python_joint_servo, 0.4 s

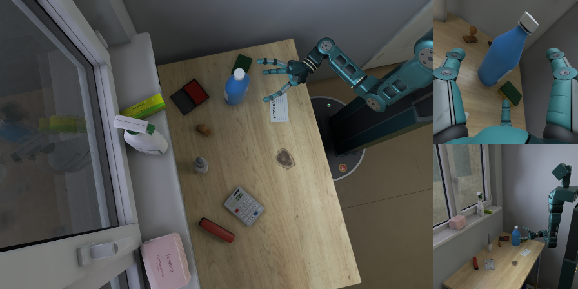R joints 57 -9 97 73 -93 4, 434 -153 168, 95 -9 -30, -6 -99 9, 148, tips 0 -85 152, 73 42 153, -73 42 153. Torso joints 813. Camera 698 298 1392, -3 -18 -98, -99 15 1
arm.servo_j([1.003, -0.159, 1.697, 1.283, -1.631, 0.077])
arm.gripper.move(0.148)
arm.move_thumb(0.000, -0.085, 0.152)
arm.move_index(0.073, 0.042, 0.153)
arm.move_middle(-0.073, 0.042, 0.153)
torso.move(0.813)

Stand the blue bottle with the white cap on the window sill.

arm.servo_j([1.035, -0.113, 1.593, 1.329, -1.647, 0.088])
arm.move_index(0.074, 0.042, 0.153)
arm.move_middle(-0.072, 0.042, 0.153)
